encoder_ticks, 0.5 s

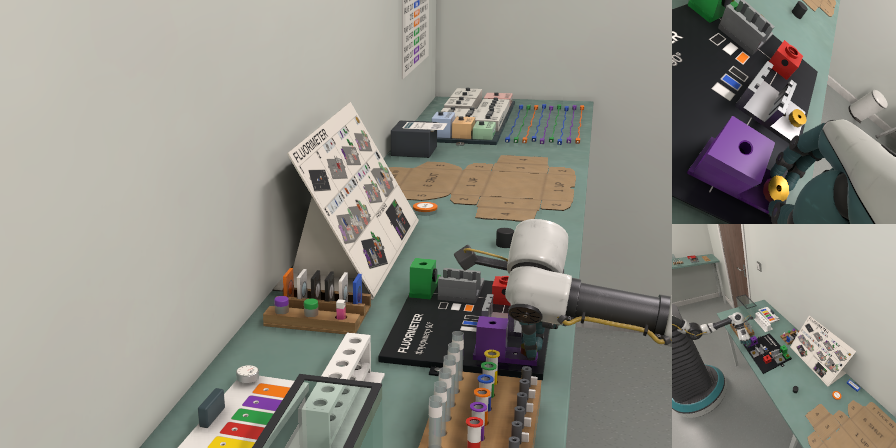R joints 27 3 69 -35 -96 88, 498 -362 23, 0 0 -100, -5 -100 0, 15, tips 11 32 123, 24 63 125, 6 60 124, -9 41 57, -21 40 52. Torso joints 428. Base. Camera 425 906 670, 27 -90 -34, -96 -27 -3
2359,2082,2835,1655,955,3045,15,11,32,123,24,63,125,6,60,124,-9,41,57,-21,40,52,428,0,0,2048

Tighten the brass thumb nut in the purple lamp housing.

2443,2082,2700,1674,865,3252,0,22,57,114,22,52,121,6,50,120,-10,44,56,-21,41,51,428,0,0,2048
